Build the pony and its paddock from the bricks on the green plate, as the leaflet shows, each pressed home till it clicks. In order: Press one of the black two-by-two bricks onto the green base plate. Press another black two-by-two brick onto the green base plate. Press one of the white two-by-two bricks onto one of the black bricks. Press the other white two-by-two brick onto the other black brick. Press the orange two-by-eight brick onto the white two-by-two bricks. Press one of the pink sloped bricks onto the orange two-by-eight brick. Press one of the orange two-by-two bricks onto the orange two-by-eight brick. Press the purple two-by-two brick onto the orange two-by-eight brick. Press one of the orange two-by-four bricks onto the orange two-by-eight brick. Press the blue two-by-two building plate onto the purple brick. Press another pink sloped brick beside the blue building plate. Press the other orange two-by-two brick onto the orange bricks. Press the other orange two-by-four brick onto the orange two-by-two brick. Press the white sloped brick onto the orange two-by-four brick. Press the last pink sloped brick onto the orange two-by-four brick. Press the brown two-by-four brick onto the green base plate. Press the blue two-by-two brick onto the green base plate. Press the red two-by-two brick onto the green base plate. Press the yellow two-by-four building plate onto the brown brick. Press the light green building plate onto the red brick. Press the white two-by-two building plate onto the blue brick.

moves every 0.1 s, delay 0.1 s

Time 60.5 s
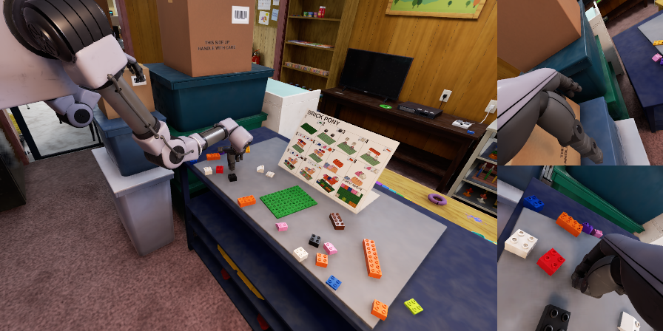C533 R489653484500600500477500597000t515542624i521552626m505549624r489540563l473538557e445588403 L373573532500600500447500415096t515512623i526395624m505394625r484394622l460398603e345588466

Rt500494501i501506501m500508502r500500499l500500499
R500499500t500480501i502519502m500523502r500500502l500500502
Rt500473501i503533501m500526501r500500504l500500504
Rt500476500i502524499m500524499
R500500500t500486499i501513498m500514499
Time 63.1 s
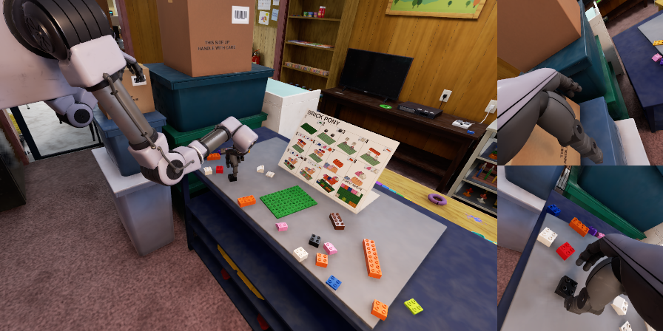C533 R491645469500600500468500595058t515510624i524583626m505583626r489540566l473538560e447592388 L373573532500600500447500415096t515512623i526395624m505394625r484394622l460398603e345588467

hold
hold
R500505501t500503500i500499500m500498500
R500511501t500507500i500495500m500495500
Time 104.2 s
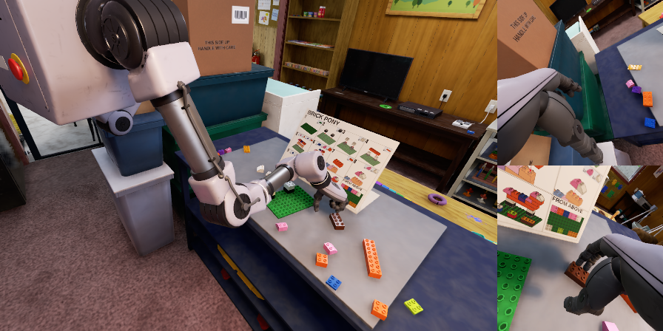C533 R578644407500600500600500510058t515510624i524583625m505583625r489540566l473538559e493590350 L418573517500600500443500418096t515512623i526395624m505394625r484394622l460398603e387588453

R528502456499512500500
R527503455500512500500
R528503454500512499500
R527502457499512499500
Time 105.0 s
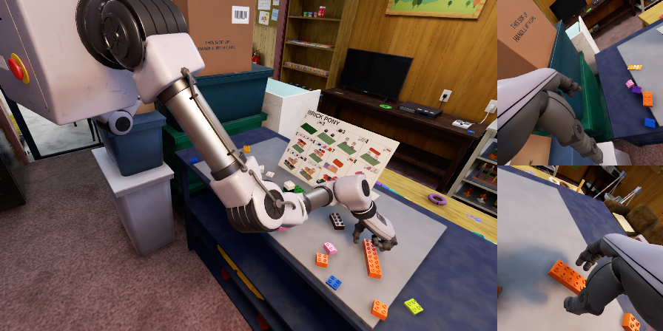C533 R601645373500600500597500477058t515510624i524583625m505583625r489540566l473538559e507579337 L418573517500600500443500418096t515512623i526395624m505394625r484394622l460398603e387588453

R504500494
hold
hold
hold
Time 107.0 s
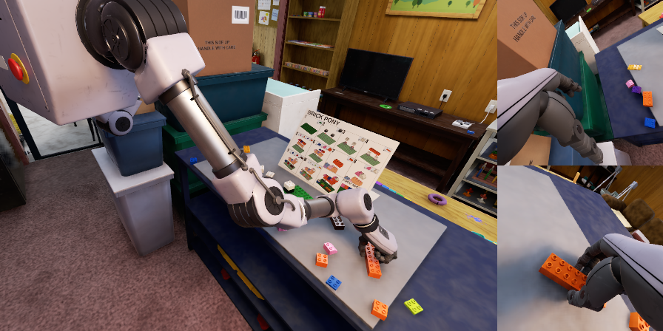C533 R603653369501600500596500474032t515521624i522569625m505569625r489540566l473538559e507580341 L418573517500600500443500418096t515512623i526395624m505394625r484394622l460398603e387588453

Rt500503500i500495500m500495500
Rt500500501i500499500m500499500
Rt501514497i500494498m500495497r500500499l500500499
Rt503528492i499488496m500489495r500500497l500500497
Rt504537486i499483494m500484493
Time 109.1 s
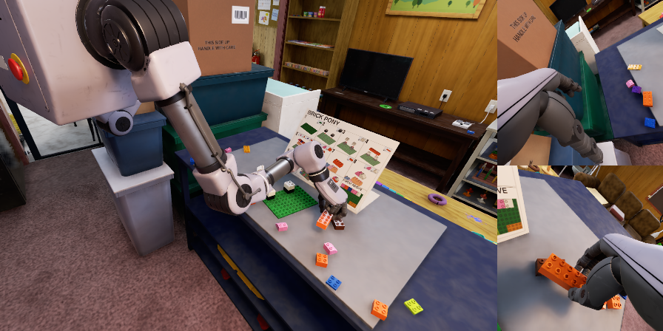C533 R574640403500600500581500441025t515525624i522565625m505565625r488543556l472540551e491591363 L418573517500600500443500418096t515512623i526395624m505394625r484394622l460398603e387588453

R466496543500512500500
R465496543500512501500
R465496543500513501500
R466496543500513500500
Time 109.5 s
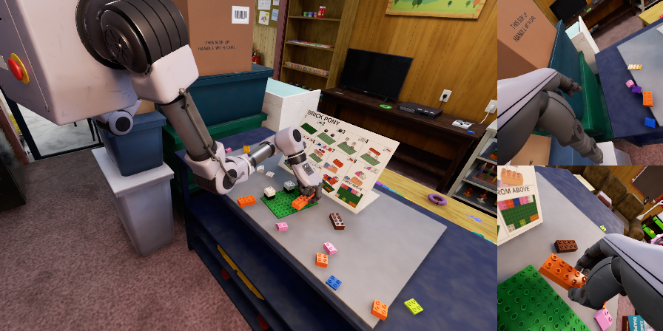C533 R558638421500600500568500427025t515525624i522565625m505565625r488543556l472540551e482590382 L418573517500600500443500418096t515512623i526395624m505394625r484394622l460398603e387588453

R466496543500513500500
R471498537500511501500
R477500528500508501500
R486505517500505500500
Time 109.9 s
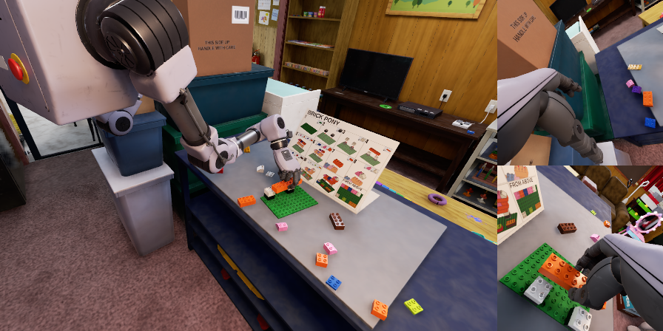C533 R544637438500600500554500416025t515525624i522565625m505565625r488543556l472540551e476585399 L418573518500600500443500418096t515512623i526395624m505394625r484394622l460398603e387588453

R492508508
R498506502500501501500
hold
hold
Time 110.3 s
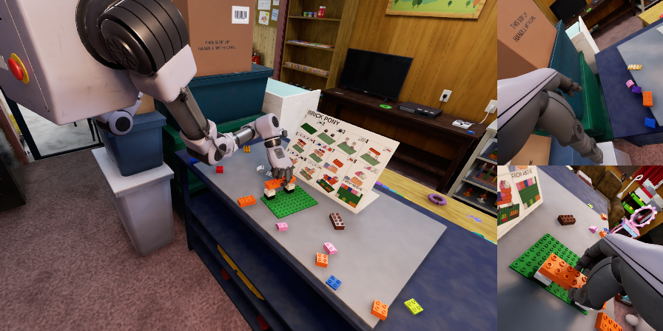C533 R540639443500600500550500413025t515525624i522565625m505565625r488543556l472540551e475583403 L418573517500600500443500418096t515512623i526395624m505394625r484394622l460398603e387588453

R500500500
R500501500
R501503500
R502506500499501500500
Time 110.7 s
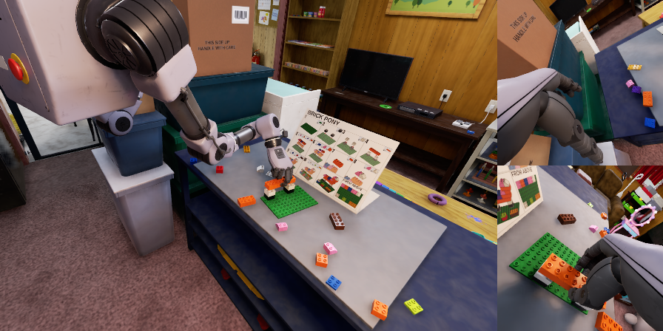C533 R540639443499600500550500413025t515525624i522565625m505565625r488543556l472540551e475583403 L418573517500600500443500418096t515512623i526395624m505394625r484394622l460398603e387588453

R502506500
R501504500
R500502501
hold
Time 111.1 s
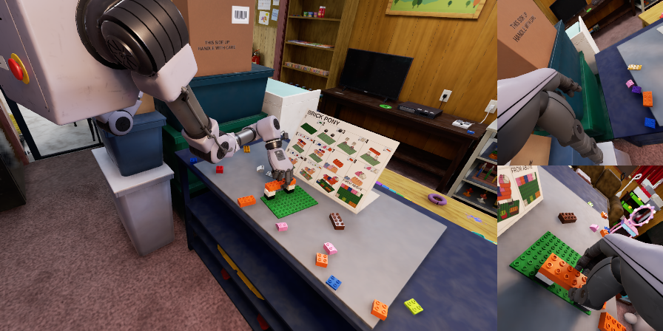C533 R540641443499600499549500413025t515525624i522565625m505565625r488543556l472540551e476582404 L418573517500600500443500418096t515512623i526395624m505394625r484394622l460398603e387588453

R499501500
R498502499
R499502498
R500502498
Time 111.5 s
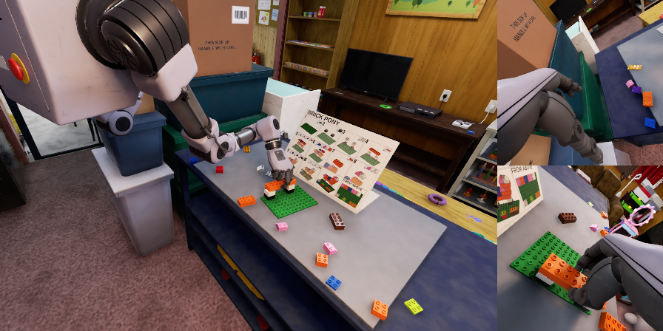C533 R540641443499600499549499413025t515525624i522565625m505565625r488543556l472540551e476582404 L418573517500600500443500418096t515512623i526395624m505394625r484394622l460398603e387588453

R501502499
R501502500
R499502501
R498503500
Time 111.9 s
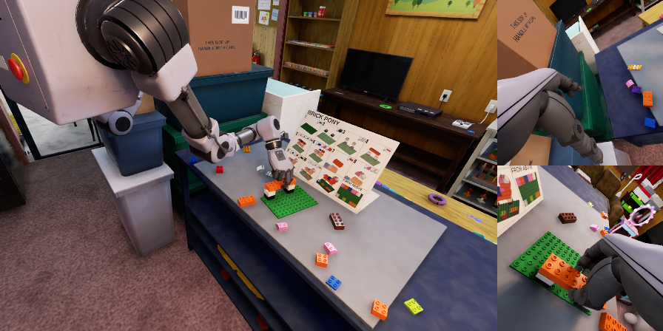C533 R541641443499600499549499413025t514524624i522565625m505565625r488543556l472540551e476582404 L418573517500600500443500418096t515512623i526395624m505394625r484394622l460398603e387588453

R498505499
R497508498
R497511497
R496514497
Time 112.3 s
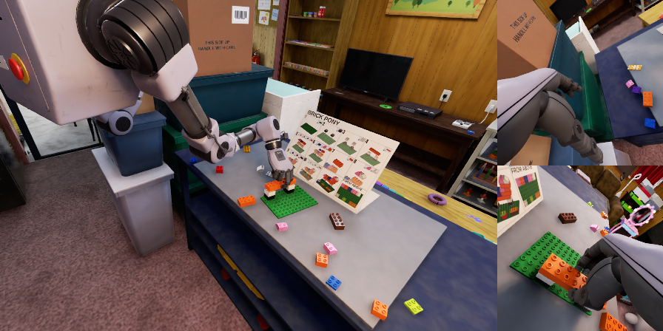C533 R541641443500600499549499413025t514524624i522564625m505564625r488543556l472540551e476582404 L418573518500600500443500418096t515512623i526395624m505394625r484394622l460398603e387588453

R496516497
R495518497500500501500
hold
hold
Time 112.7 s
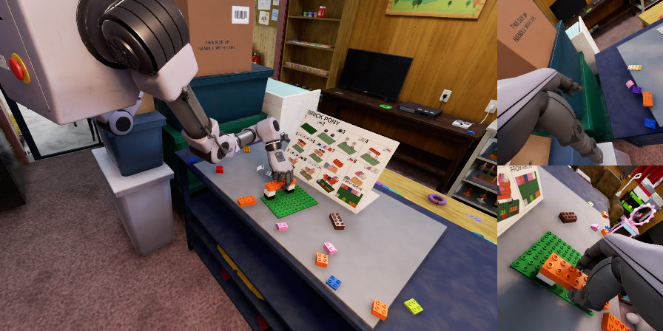C533 R541643443500600500548499412025t514523624i522564625m505564624r488543556l472540551e476582404 L418573518500600500443500418096t515512623i526395624m505394625r484394622l460398603e387588453

hold
R494517497500501502500
R494519496501502503500
R494518496
R496510497t505534487i499483494m500484494
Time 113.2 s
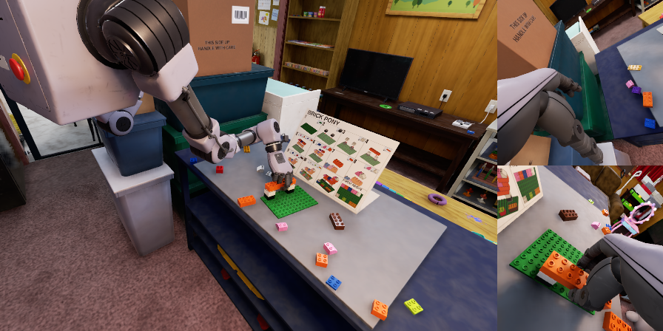C533 R540645443499600500547501412019t514527623i522561624m505562623r488543556l472540551e477582404 L418573518500600500443500418096t515512623i526395624m505394625r484394622l460398603e387589453

Ri499486495m500496499
Rt503530487m500497500
R498506500
R497508499
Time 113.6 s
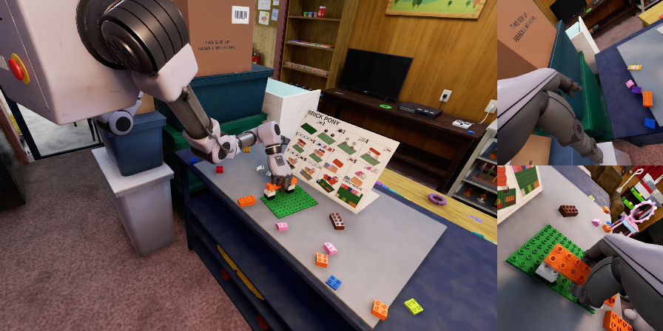C533 R540646442497600500547502412007t515532623i521558623m505552621r488544555l472540551e477582404 L418573517500600500443500418096t515512623i526395624m505394625r484394622l460398603e387588453

R496511499
R496511499
Rm500494497
hold
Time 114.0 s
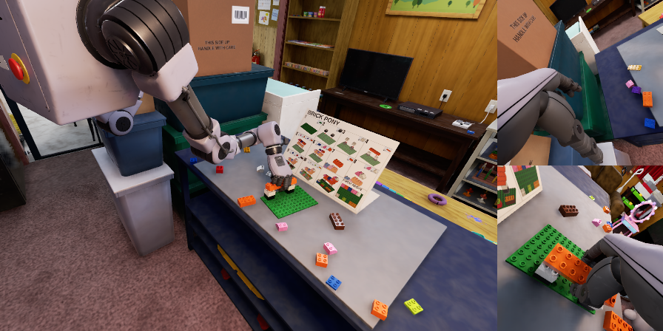C533 R540646442497600500547502412007t515532623i521557623m505551621r488544555l472540551e477582403 L418573517500600500443500418096t515512623i526395624m505394625r484394622l460398603e387588453

hold
R498506500t502516495i499493498m500498499
R499501500500500499500t500501500i500500501m500501500r500500501
R500501500t500499500i500501500
R500501500m500501500
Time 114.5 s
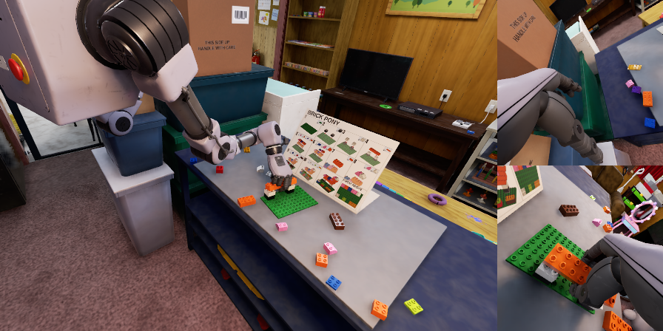C533 R540646442496600500548502412011t515530623i522559624m505552621r488544556l472540551e477582403 L418573517500600500443500418096t515512623i526395624m505394625r484394622l460398603e387589453

Rt500500499i500500499
R499499501m500501500
R498490501500500498500t500497500i500505500m500506501
R498482501500499497500t500492501i501512501m500515502r500500503l500498504
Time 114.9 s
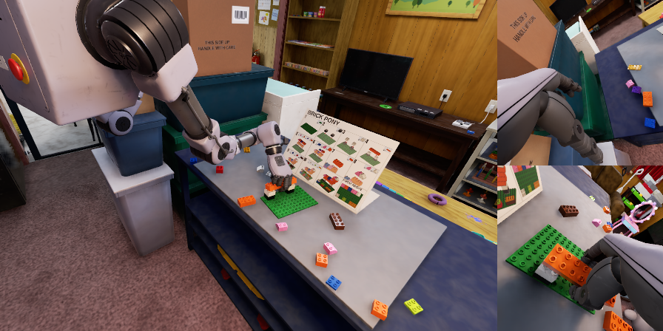C533 R540646442497600500547501412013t515528623i522560623m505553621r488544556l472540551e477582403 L418573517500600500443500418096t515512623i526395624m505394625r484394622l460398603e387588454

R498486501500499497500t500490501i501513501m500517503r500497507l501497505
Rt500493501i501509501m500513502l501498506
R500500500t500498501i500503501m500507502r500498506l500499504
Ri500501501r500499503l500500503
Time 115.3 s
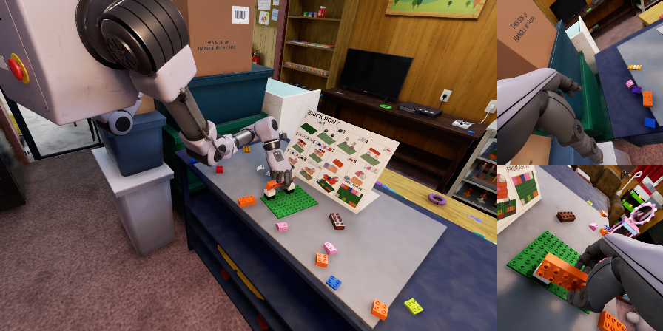C533 R539641442501600500548500412038t515519624i523573625m505571624r489541563l473537557e474583403 L418573517500600500443500418096t515512623i526395624m505394625r484394622l460398603e387588453

Rr500499502
hold
Rr500500501
Rt500502500i500498500m500499500
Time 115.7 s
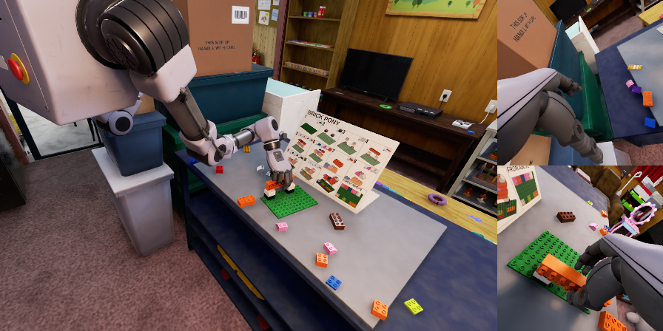C533 R539641442501600500548500412039t515520624i523574626m505573625r489540566l473537559e475583403 L418573517500600500443500418096t515512623i526395624m505394625r484394622l460398603e387588453

Rt500506500i499494500m500495500
hold
Rt500505500i499494500m500495500
Rt500505500i499494500m500495500
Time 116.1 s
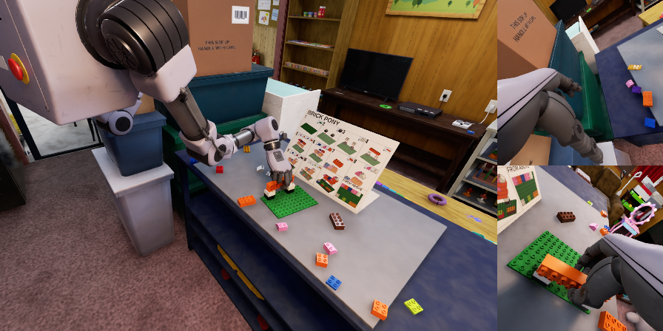C533 R539641442501600500548500412029t515525625i522568626m505569625r489540566l473537559e475583403 L418573517500600500443500418096t515512623i526395624m505394625r484394622l460398603e387588453

Rt500504500i499494500m500495500
Rt500505500i499494500m500495500
Rt500502500i499494500m500495500
Rt500505499i500496499m500497499
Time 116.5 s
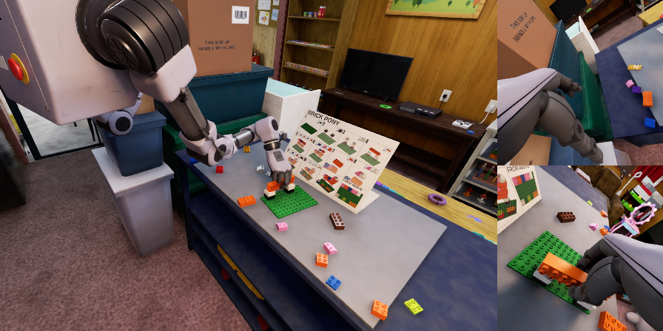C533 R539641442501600500548500412019t515528625i522562626m505564626r489540566l473537559e475583403 L418573517500600500443500418096t515512623i526395624m505394625r484394622l460398603e387588453

Rt502520493i499491496m500492496r500500498l500500499
Rt504533486i499485493m500487493r500500497l500500497
Rt504536483i499483492m500485492r500500497
Rt504534484i498481492m500483492r500500497l500500498
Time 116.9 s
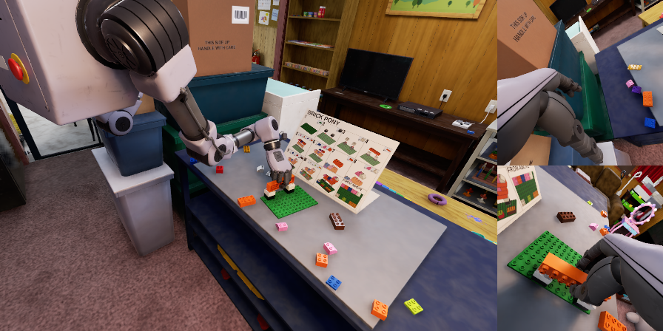C533 R539641442501600500548500412014t515532624i522560625m505562625r489540564l473538557e475583403 L418573517500600500443500418096t515512623i526395624m505394625r484394622l460398603e387588453

Rt504532485r500500497l500500498
Rr500500497l500500498
Rr500500497l500500498
hold
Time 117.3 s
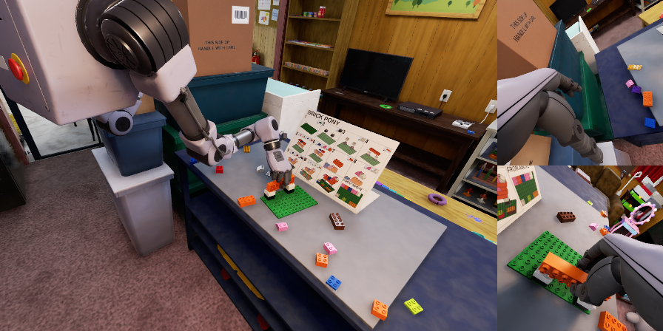C533 R539641442501600500548500412014t515533623i522561625m505562625r489540560l473538555e475583403 L418573517500600500443500418096t515512623i526395624m505394625r484394622l460398603e387588453

Rr500501497l500501498
R501496498
R503492494500498500500
R508494484500494500500r500501499l500501499
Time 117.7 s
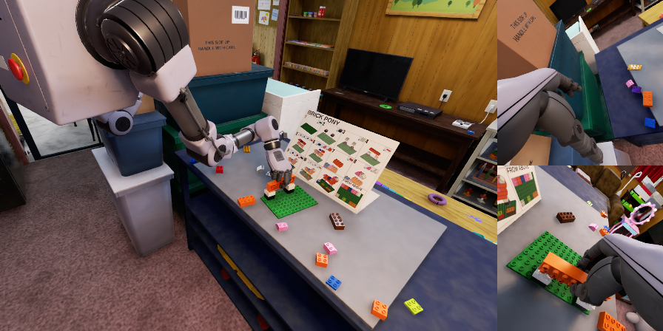C533 R540640442501600500549500413014t515533623i522561625m505562625r488541557l473538552e474583402 L418573517500600500443500418096t515512623i526395624m505394625r484394622l460398603e387588453

R512501474500491500500
R516506464499488500500
R518508459499485500500r500501499l500501499
R520509456500484500500
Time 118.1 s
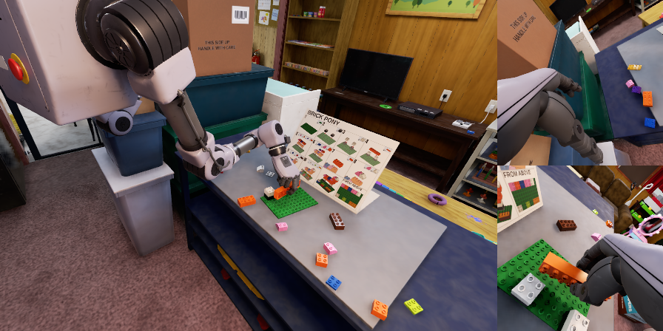C533 R545641430500600500561500421014t515533623i522561625m505562625r488542556l472539552e474588393 L418573517500600500443500418096t515512623i526395624m505394625r484394622l460398603e387588453

R520509455500484500500
R520508457500484500500
R519510457500484500500
R515513465500487500500
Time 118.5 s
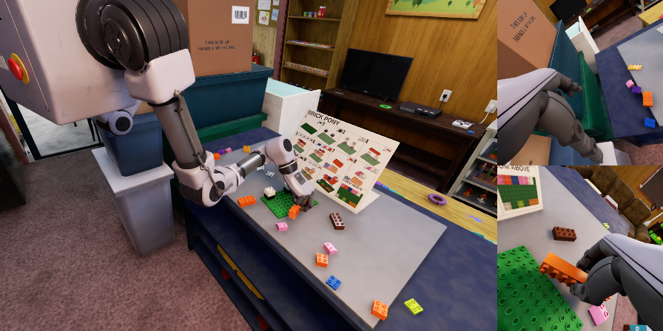C533 R554645412500600500578500438014t515533623i522561625m505562625r488543555l472540551e476594372 L418573517500600500443500418096t515512623i526395624m505394625r484394622l460398603e387588454

R511516475500491500500
R507516487500495500500
R503514494
R500510499
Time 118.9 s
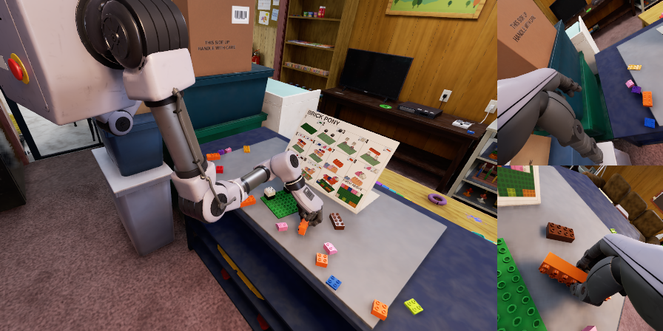C533 R559651402499600500585500447014t515533623i522561625m505562625r488543555l472540551e478595359 L418573517500600500443500418096t515512623i526395624m505394625r484394622l460398603e387588453

R499507500
R500504500
R501502500
R500501500
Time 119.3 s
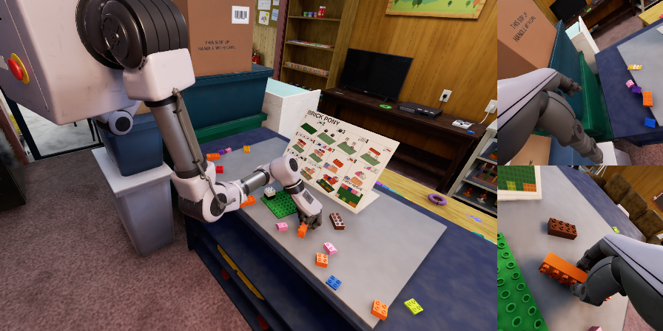C533 R559654402500600500585500447014t515533623i522561625m505562625r488543555l472540551e478595359 L418573517500600500443500418096t515512623i526395624m505394625r484394622l460398603e387588453

R500501500
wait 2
Rt502518494i499489497m500490496
R500502500t500502500i500499500m500499500
Rt500499500i500501500m500501500
hold
Rt500500499i500501499m500501499
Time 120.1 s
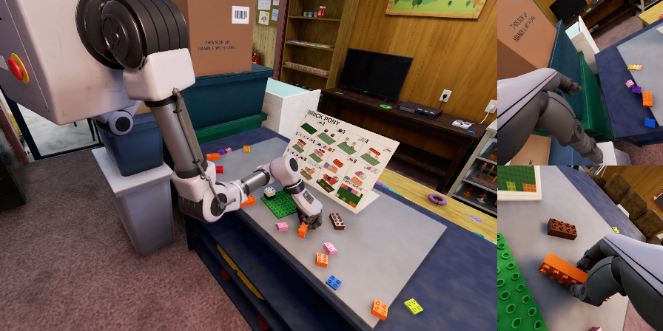C533 R559654402500600500585500447017t515531624i522562626m505563626r488543555l472540551e478595359 L418573517500600500443500418096t515512623i526395624m505394625r484394622l460398603e387588453

hold
Rt501497500i500504500m500504500
Rt501492500i501508500m500508500r500498505l500499504
Rt500487501i501511500m500510500r500499505l501498505
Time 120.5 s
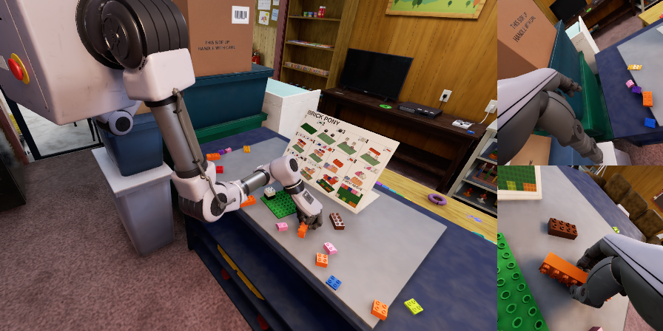C533 R559654402500600500585500447020t515529623i522564625m505565625r488543555l472540551e478595360 L418573517500600500443500418096t515512623i526395624m505394625r484394622l460398603e387588453

Rt500487501i501511500m500511500r500499505l501498506
Rt500489500i501511500m500510500r500499506l500499504
Rt500492500i501509500m500508500l500500503
Rr500499504l500500502
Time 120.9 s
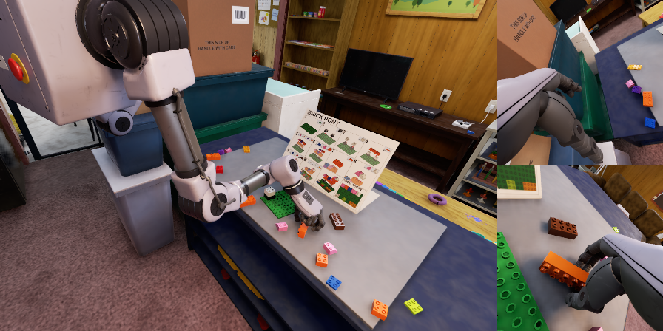C533 R559654402500600500585500447048t515515624i523578625m505579625r489541562l473538557e478595360 L418573517500600500443500418096t515512623i526395624m505394625r484394622l460398603e387588453

hold
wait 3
R500499500
hold
R500499500
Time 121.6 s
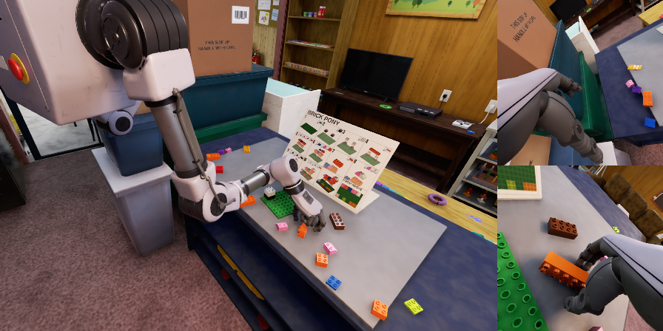C533 R559654402500600500585500447058t515510624i524583625m505583625r489540566l473538559e478595360 L418573517500600500443500418096t515512623i526395624m505394625r484394622l460398603e387588453

R500497500
R500491500
R501483499
R504473498
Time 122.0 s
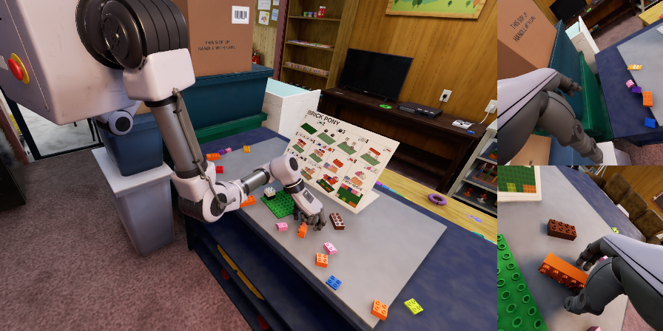C533 R559652402500600500585500447058t515510624i524583625m505583625r489540566l473538559e478595359 L418573517500600500443500418096t515512623i526395624m505394625r484394622l460398603e387588453

R509471494
R517480490
R520491488
R517498490
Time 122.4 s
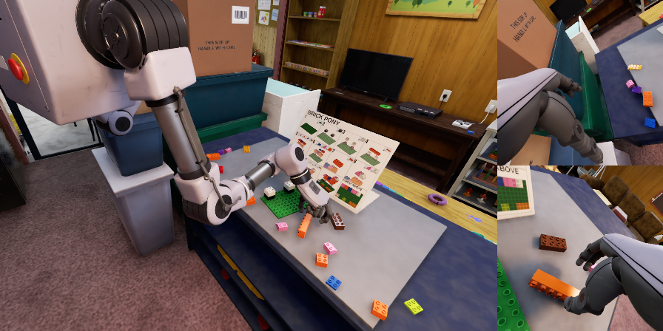C533 R563642400500600500585500447058t515510624i524583625m505583625r489540566l473538559e482594356 L418573517500600500443500418096t515512623i526395624m505394625r484394622l460398603e387588453

R511501494
hold
R501500500
hold
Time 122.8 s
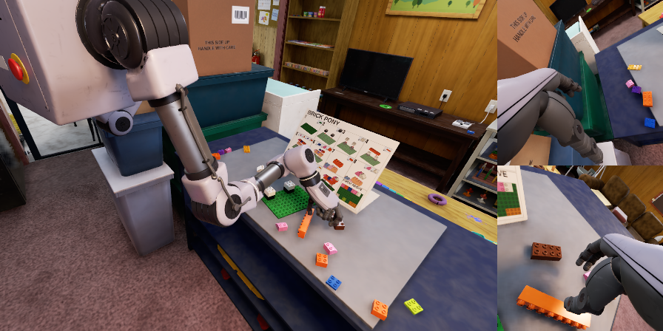C533 R568642397500600500585500447058t515510624i524583625m505583625r489540566l473538559e487592354 L418573517500600500443500418096t515512623i526395624m505394625r484394622l460398603e387588453

hold
R501505500500500499500
R501511500
R500513500
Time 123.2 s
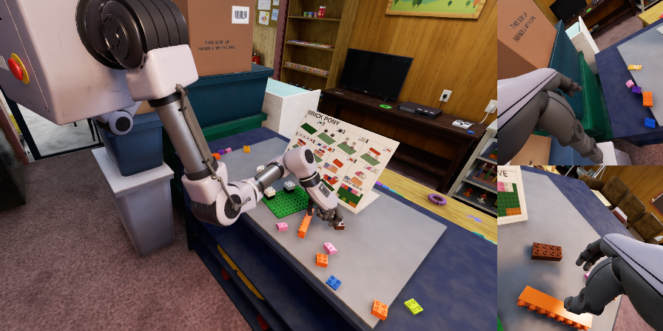C533 R568643397500600500585500447058t515510624i524583625m505583625r489540566l473538559e486593354 L418573517500600500443500418096t515512623i526395624m505394625r484394622l460398603e387588453

R500512500
R500508500
R501505500
R503504499
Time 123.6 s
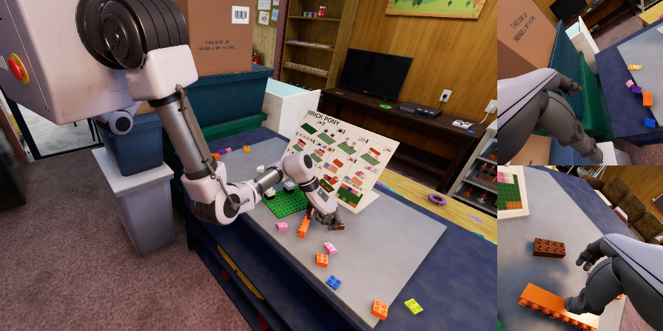C533 R568647397500600500585500447059t514510624i524583625m505583625r489540566l473538559e486593355 L418573517500600500443500418096t515512623i526395624m505394625r484394622l460398603e387588453

R504504497
R506504495t502503500
R506504495t503506501
R507505495t503508501
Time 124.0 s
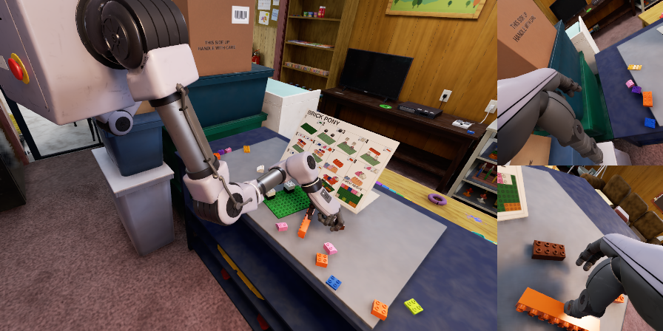C533 R571647396500600501585501447063t513505624i524583625m505583625r489540566l473538559e487592355 L418573517500600500443500418096t515512623i526395624m505394625r484394622l460398603e387588453

R506507495t504508501
R505508496
R505506496
R505500497t501496500
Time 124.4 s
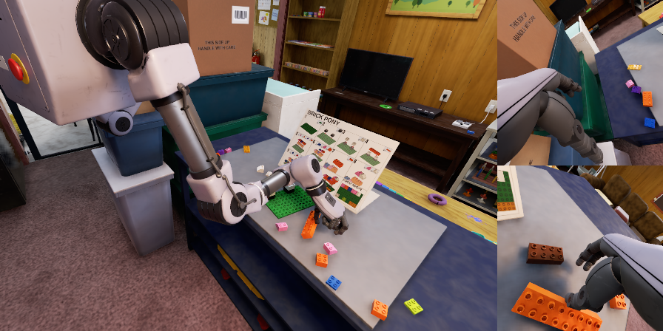C533 R574649394500600500585500447052t516516624i524583625m505583625r489540566l473538559e490591354 L418573517500600500443500418096t515512623i526395624m505394625r484394622l460398603e387589453

R506494497t500496500
R505488497t499496500
R503484498t498498500
R494487503
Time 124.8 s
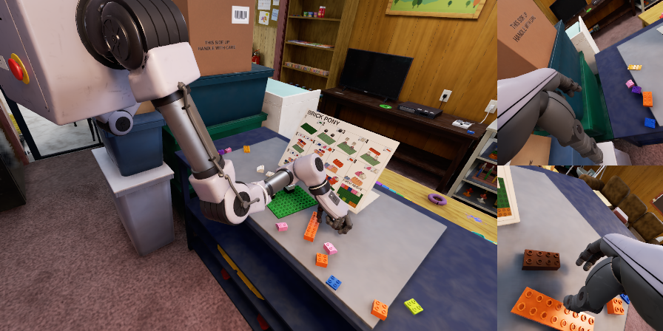C533 R576646393501600500585500447057t516511625i524583625m505583625r489540566l473538559e491591353 L418573517500600500443500418096t515512623i526395624m505394625r484394622l460398603e387588453

R487493508t499499500
R482498511
R482498511
R482497511
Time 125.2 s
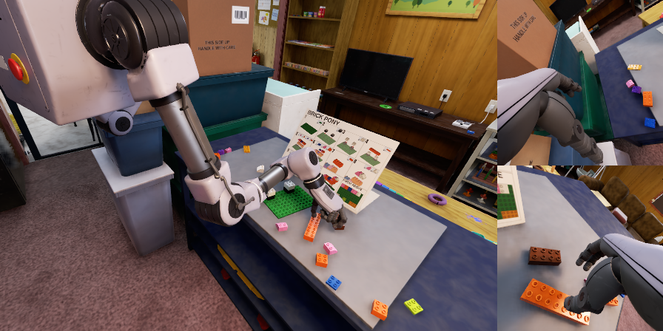C533 R570643396501600500585499447058t515511625i524583625m505583625r489540566l473538559e489592354 L418573517500600500443500418096t515512623i526395624m505394625r484394622l460398603e387588453

R484497510
R489498507
hold
hold
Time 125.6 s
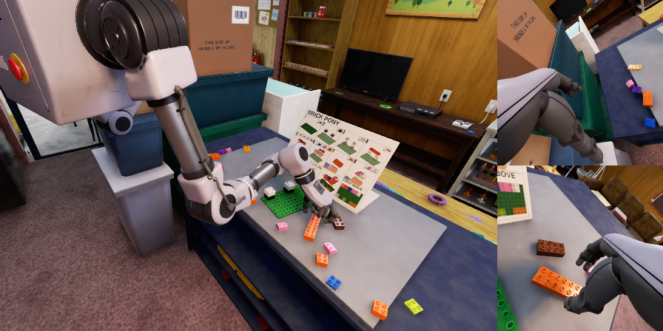C533 R564641400501600500585499447058t515510625i524583625m505583625r489540566l473538559e484593356 L418573517500600500443500418096t515512623i526395624m505394625r484394622l460398603e387588453

hold
R500501500500498500500
R500502500500497500500
R500508500500496500500
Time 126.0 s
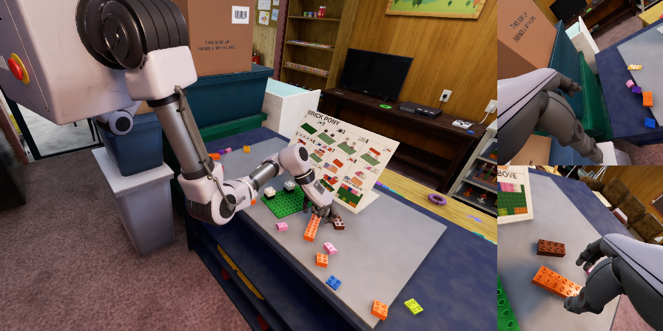C533 R565642400501600500586499449058t515510625i524583625m505583625r489540566l473538559e484593356 L418573517500600500443500418096t515512623i526395624m505394625r484394622l460398603e387588453

R501513501500496501500
R500511501500496501500
R500504500500497500500
R500501499500498500500
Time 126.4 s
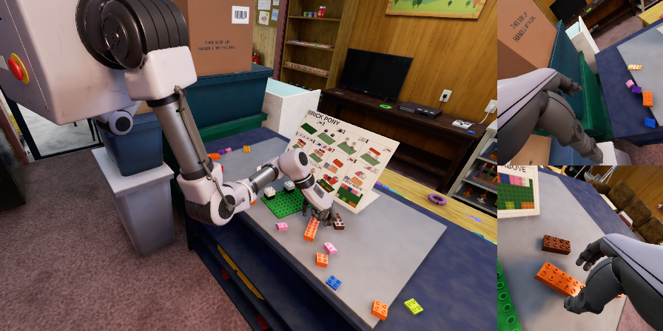C533 R565646400500600500588500453058t515510625i524583625m505583625r489540566l473538559e483594355 L418573517500600500443500418096t515512623i526395624m505394625r484394622l460398603e387588453

hold
hold
hold
R499505500t500501500i500498500m500499500
R499510500t500505500i499495500m500495500
